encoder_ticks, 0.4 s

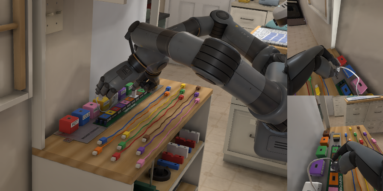R joints 109 52 -99 92 -102 99 4, 598 -159 61, 63 -7 -77, -34 -92 -20, 0, tips 16 39 123, 24 55 124, 6 44 73, -13 40 65. L joints 121 72 -103 103 -101 74 -38, 615 157 143, 52 -36 -77, -34 -92 20, 0, tips 9 -33 124, 24 -56 126, 6 -45 63, -14 -43 57. Torso joints 454. Base. Camera 163 1356 607, 24 -91 -34, -96 -28 8
3289,2636,922,3096,891,3176,2088,0,16,39,123,24,55,124,6,44,73,-13,40,65,3420,2870,874,3224,902,2885,1617,0,9,-33,124,24,-56,126,6,-45,63,-14,-43,57,454,0,0,2048

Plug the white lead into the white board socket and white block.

3289,2637,922,3096,891,3176,2088,8,17,28,124,25,65,125,6,44,74,-13,40,67,3419,2870,874,3224,902,2884,1617,0,16,-47,121,23,-40,120,6,-45,63,-13,-43,57,454,0,0,2048
